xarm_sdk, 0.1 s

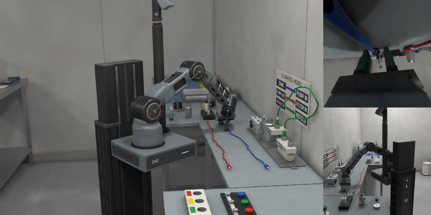R -64 611 22, -63 36 -69, -49 -87 -1, 34. Base. Camera 1571 -1023 665, -78 58 -23, 60 80 -4
arm.set_servo_cartesian([-63.5, 611.4, 22.2, -179.3, 46.8, -28.6])
arm.set_gripper_position(309)
base.move(0.0, 0.0, 0.0)

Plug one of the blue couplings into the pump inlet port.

arm.set_servo_cartesian([-63.6, 611.6, 20.0, -179.1, 46.6, -28.6])
arm.set_gripper_position(2)
base.move(-0.1, 0.0, 0.0)
